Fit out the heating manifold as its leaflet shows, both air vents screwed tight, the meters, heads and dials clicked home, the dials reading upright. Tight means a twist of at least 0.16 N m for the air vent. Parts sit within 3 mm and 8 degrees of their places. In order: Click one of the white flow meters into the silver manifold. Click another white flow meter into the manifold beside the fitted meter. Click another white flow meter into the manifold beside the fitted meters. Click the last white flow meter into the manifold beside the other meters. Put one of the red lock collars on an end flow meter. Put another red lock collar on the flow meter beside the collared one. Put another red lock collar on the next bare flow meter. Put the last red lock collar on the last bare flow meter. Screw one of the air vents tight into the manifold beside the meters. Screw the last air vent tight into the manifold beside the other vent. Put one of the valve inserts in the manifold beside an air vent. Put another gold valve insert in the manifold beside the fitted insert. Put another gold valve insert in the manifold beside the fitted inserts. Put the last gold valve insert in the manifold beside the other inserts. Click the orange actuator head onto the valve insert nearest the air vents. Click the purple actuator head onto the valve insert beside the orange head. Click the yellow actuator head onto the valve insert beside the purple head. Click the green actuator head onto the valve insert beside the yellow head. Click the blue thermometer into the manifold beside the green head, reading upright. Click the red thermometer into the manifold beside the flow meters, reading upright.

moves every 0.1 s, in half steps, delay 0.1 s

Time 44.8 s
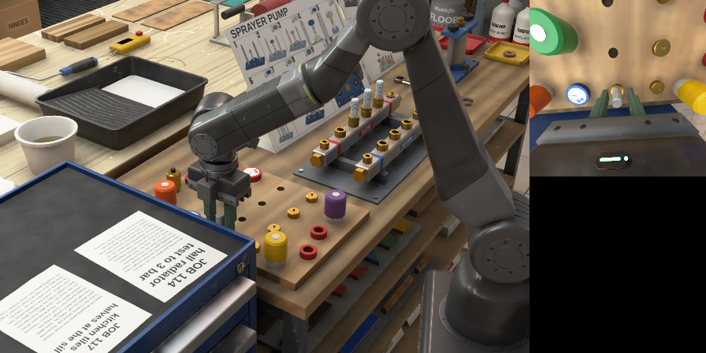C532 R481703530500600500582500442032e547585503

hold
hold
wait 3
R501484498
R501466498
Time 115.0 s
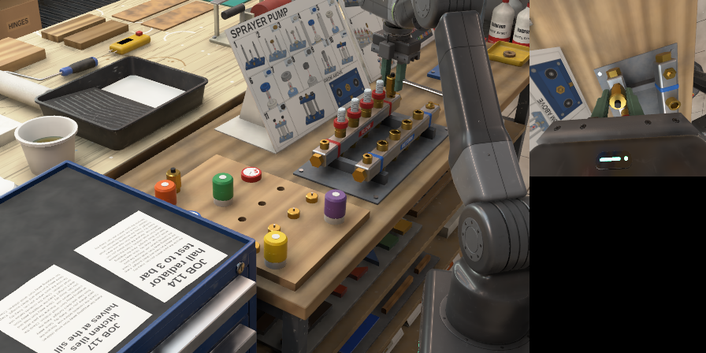C532 R578688660500600500568500427029e583604571

R499500497500610500500
R499500497500610500500
R499500497500612500500
R499500497500612500500
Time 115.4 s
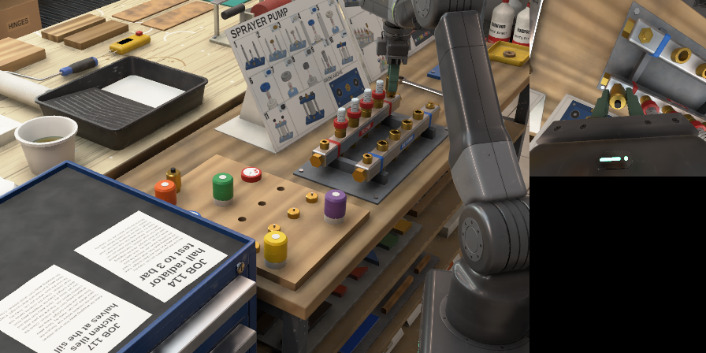C532 R578688660500600500483500401029e583603571

R499500497500610500500
R499500497500610500500
R499500497500610500500
R499500497500610500500
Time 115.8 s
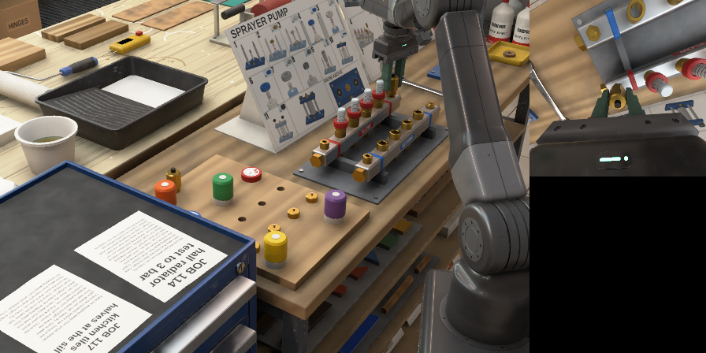C532 R578688660500600500416500446029e583603570

R499500497500610500500
R499500497500610500500
R499500497500610500500
R499500497500610500500
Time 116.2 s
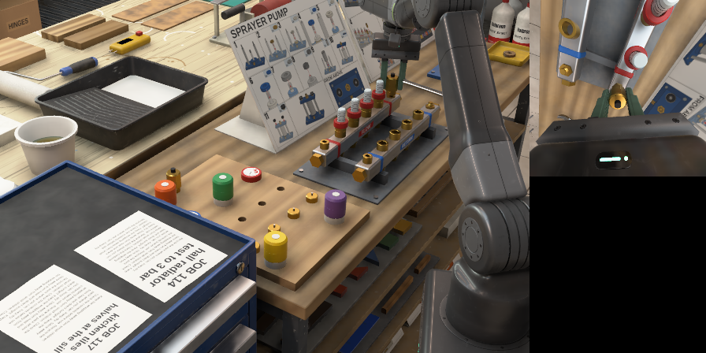C532 R578688660500600500403500524029e583603570

R499500497500606500500
R499500497500580500500
R499500497500552500500
R499500497500540500500
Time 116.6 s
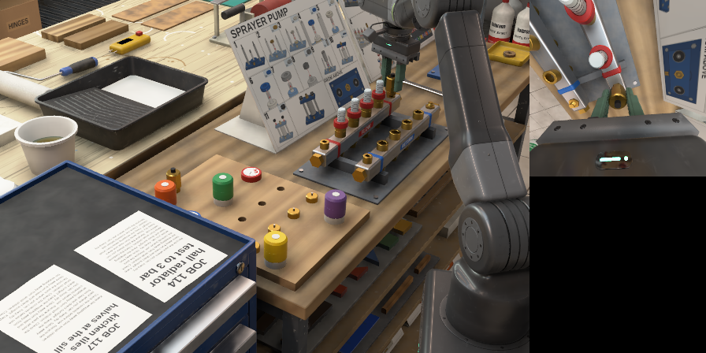C532 R578688660500600500439500579029e583603570

R499500497500538500500
R499500497500536500500
R499500497500540500500
R499500497500566500500
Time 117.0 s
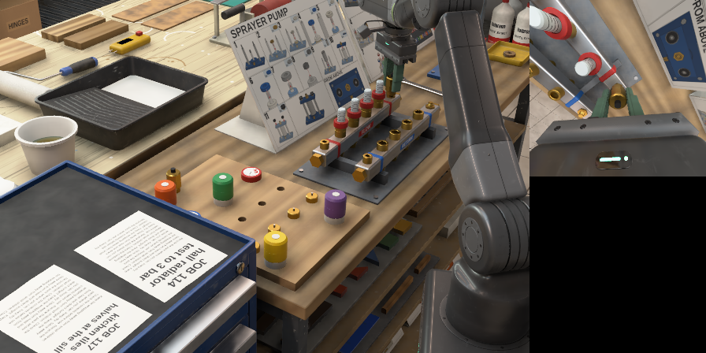C532 R578688660500600500464500593029e583603570

R499500497499588502500
R499500497499576502500
R499500497500552500500
R499500497500540500500
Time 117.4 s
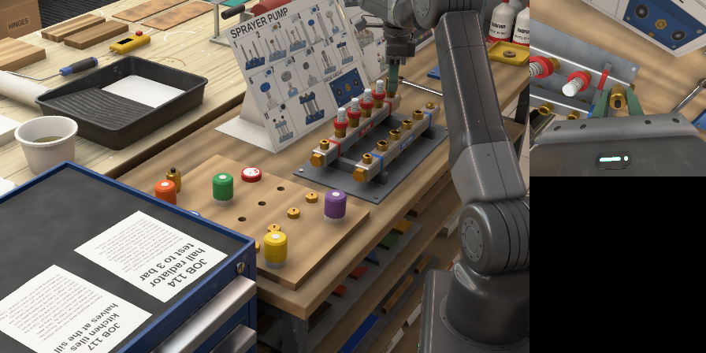C532 R578688660500600500517500599029e583603571

R499500497500538500500
R499500497500536500500
R499500497500540500500
R499500497500566500500
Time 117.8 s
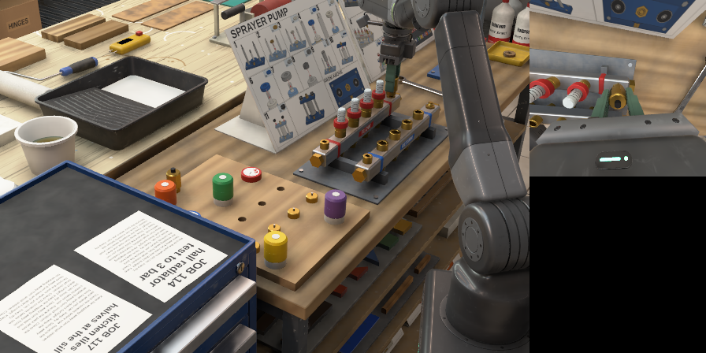C532 R578689660500600500540500592029e582603571

R499500497500590500500
R499500497500584500500
R499500497500564500500
R499500497500536500500
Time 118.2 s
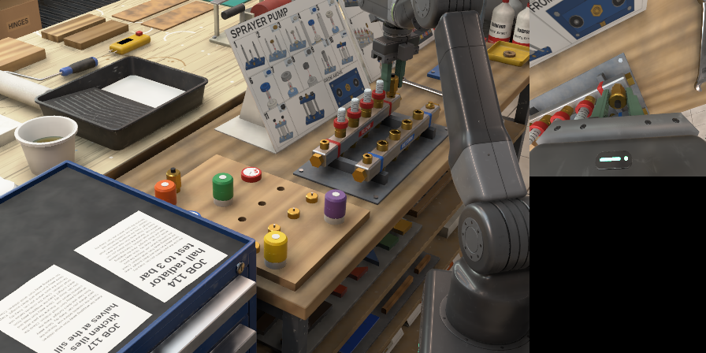C532 R578689660500600500585500552029e582603571

hold
hold
R499500497500498500510
hold
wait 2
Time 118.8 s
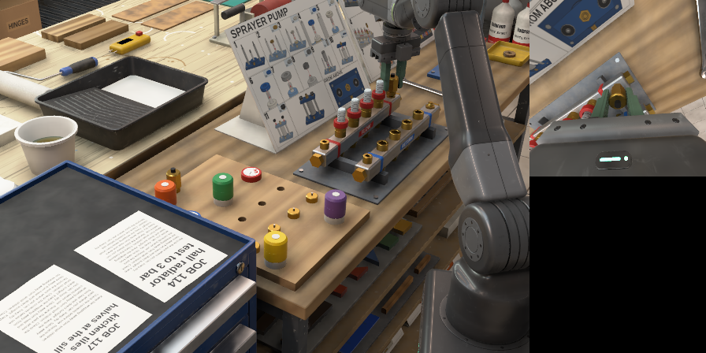C532 R578689660500600500590500543029e582604571

hold
R501498498
R501496498500496500500
R501496498500476500500
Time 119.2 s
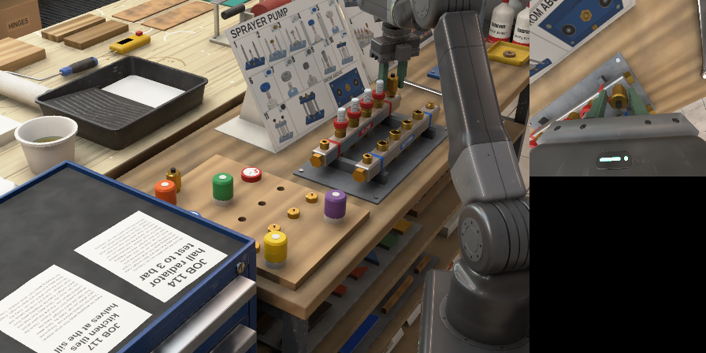C532 R578689660500600500590500543039e582604571

R501498498502450501500
R501498498502418501500
R501498498500394500500
R501498498500384500500
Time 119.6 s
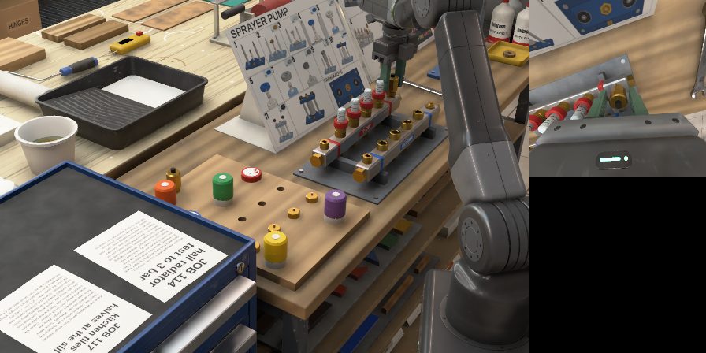C532 R578689660500600500569500572039e582603570

R501500498500382500500
R502498496500380500500
R501498498500380500500
R501498498500382500500
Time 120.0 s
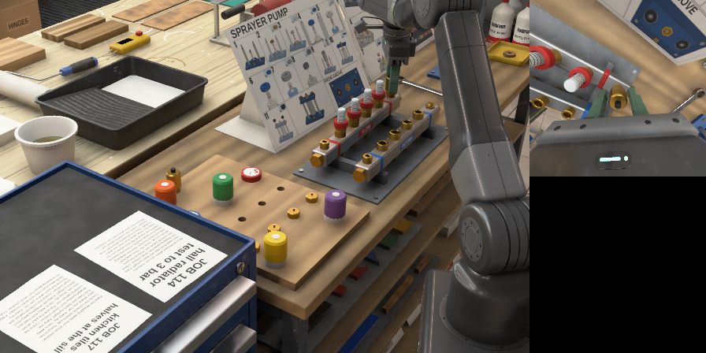C532 R578689660500600500489500599039e583603570

R501498498500382500500
R501498498500380500500
R501498498500380500500
R501500498500382500500
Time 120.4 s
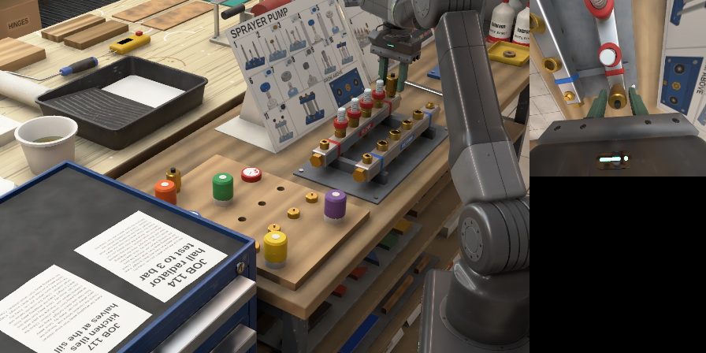C532 R578689660500600500416500554039e583603571

R501498498500382500500
R501498498500380500500
R499498497500380500500
R499500497500382500500
